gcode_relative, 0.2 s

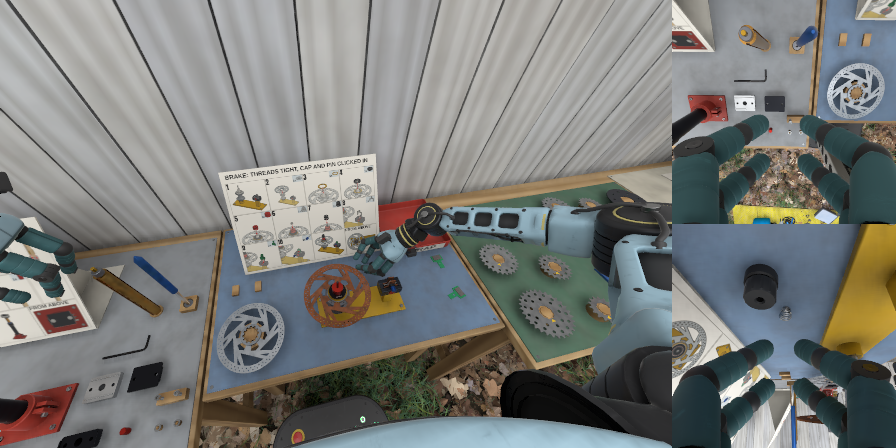R 458 -163 828, 5 69 -72, -100 8 0, 15, tips 19 -16 130, 19 16 130, -19 16 130, -19 -16 130. L 369 352 1098, 0 0 -100, 0 -100 0, 24, tips 19 20 131, 19 -20 131, -19 -20 131, -19 20 131. Base. Camera 129 -16 1401, 64 -14 -76, -21 -98 0

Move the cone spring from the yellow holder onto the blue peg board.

T1 G91 G1 X-0.4 Y4.5 Z-11.7 A3.9 B-0.3 C-0.9 S5.3
T1 M100 (thumb) 0.0 1.8 -0.8
T1 M100 (index) 0.0 -2.3 -0.7
T1 M100 (middle) 0.0 -2.3 -0.7
T1 M100 (ring) 0.0 2.3 -0.7
T2 G91 G1 X0.0 Y0.0 Z0.0 A0.0 B0.0 C0.0 S23.8
